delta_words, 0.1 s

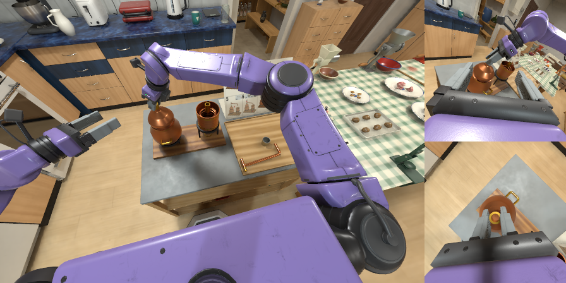R -233 402 433, -41 90 17, 38 -1 93, 24. L -318 320 278, 52 19 84, 85 -24 -47, 94. Base. Camera 1449, 0 84 54, 100 0 0

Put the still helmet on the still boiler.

R down 3 near 1 open 22 L right 0
